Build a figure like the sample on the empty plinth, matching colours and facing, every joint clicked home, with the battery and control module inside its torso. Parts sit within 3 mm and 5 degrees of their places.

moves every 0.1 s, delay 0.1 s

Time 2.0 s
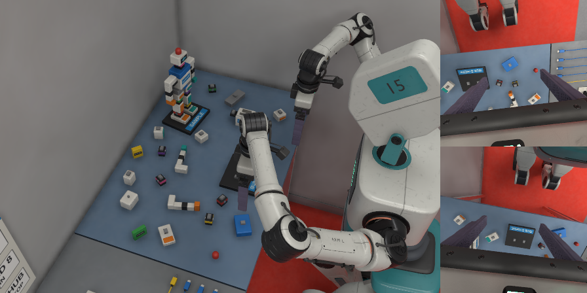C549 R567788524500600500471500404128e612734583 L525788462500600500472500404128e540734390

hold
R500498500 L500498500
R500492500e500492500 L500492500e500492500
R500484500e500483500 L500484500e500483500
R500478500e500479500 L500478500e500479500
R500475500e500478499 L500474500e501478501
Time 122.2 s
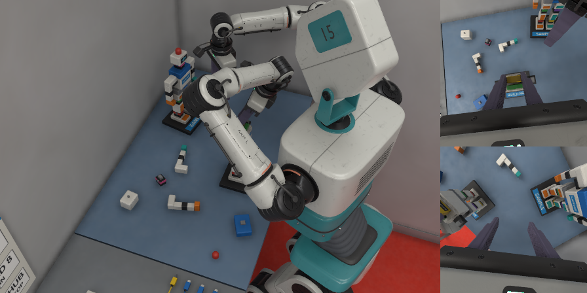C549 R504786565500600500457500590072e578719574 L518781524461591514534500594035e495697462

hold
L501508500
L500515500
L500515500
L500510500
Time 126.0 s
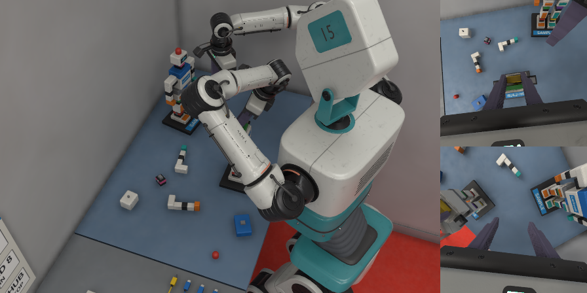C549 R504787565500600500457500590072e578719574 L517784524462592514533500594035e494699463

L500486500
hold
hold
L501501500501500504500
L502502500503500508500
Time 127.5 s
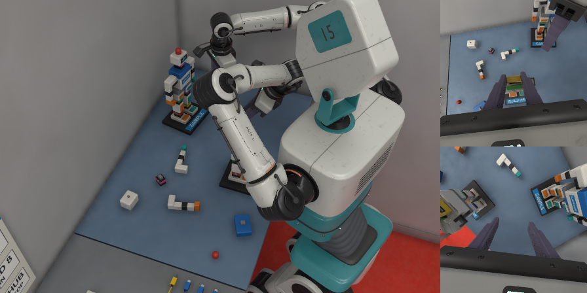C549 R504786565500600500457500590072e578719574 L518778524450585518533500594035e501693465

hold
hold
L499500500
hold
L500500500
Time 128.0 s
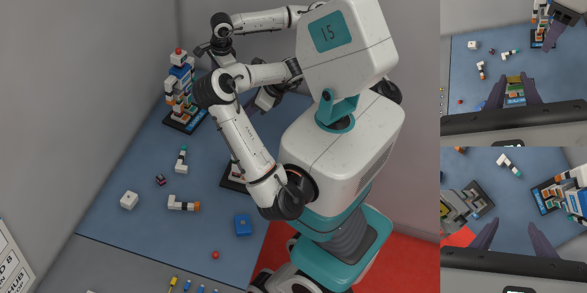C549 R504786565500600500457500590072e578719574 L518776524450585518533500594035e501693464

hold
L500504500500500499500
L499507500
L499509500e502501502
L500509500
L501507500
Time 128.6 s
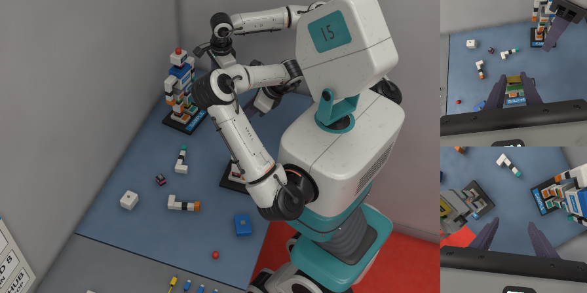C549 R504786565500600500457500590072e578719574 L518778524450585518533499594035e501693464

hold
hold
hold
L499498500
L499491500
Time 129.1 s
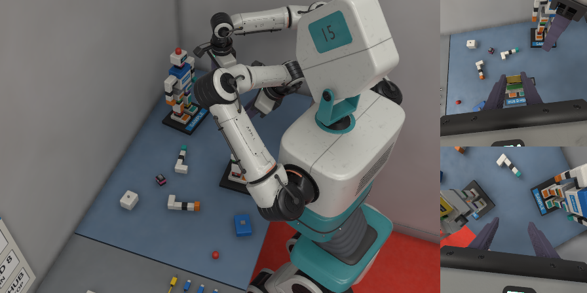C549 R504786564500600500457500590072e578719574 L518779524450585518533499594035e501693465

L499490500
hold
hold
hold
L499501499
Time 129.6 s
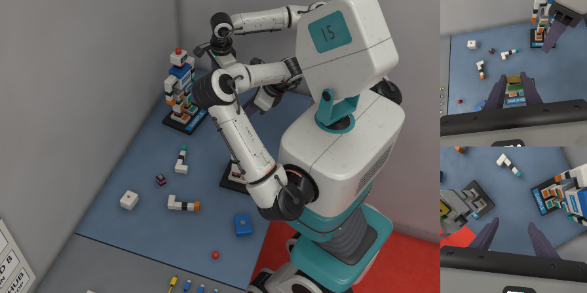C549 R504786565500600500457500590072e578719574 L518776524451585518533499594035e501692463

L499503498500499501500
L500505499
L500506500
L500508500
L500508499
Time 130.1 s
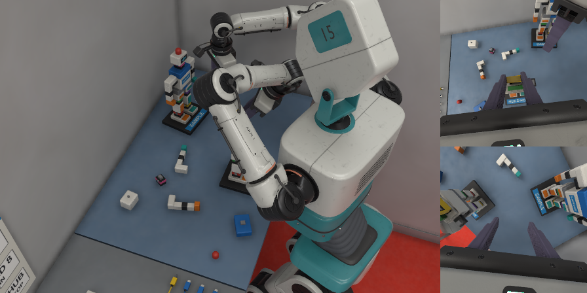C549 R504786565500600500457500590072e578719574 L518778524450585518532500595035e501693464

L500507499
L500506499
hold
hold
L499497499
